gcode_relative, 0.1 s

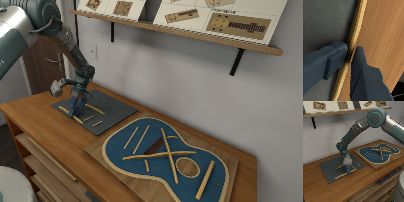R 502 287 28, -40 3 -92, -91 7 40, 12. Base. Camera 88 -383 548, 79 39 -47, 51 -85 14

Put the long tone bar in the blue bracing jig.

G91 G1 X0.2 Y0.0 Z-2.4
